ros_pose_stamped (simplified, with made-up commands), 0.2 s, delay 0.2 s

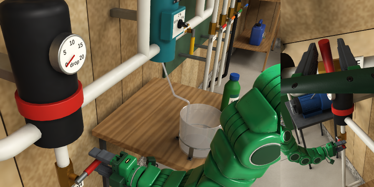R 441 751 149, 71 71 0, 0 0 -100, 40. Camera -129 776 691, 83 -22 -51, -26 -97 1
pose: {position: {x: 0.4412, y: 0.7512, z: 0.1487}, orientation: {x: -0.653, y: 0.271, z: -0.271, w: 0.654}}
gripper: {position: 0.0404}

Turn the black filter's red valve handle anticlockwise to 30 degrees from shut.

pose: {position: {x: 0.4422, y: 0.7524, z: 0.1497}, orientation: {x: -0.652, y: 0.270, z: -0.271, w: 0.655}}
gripper: {position: 0.0004}
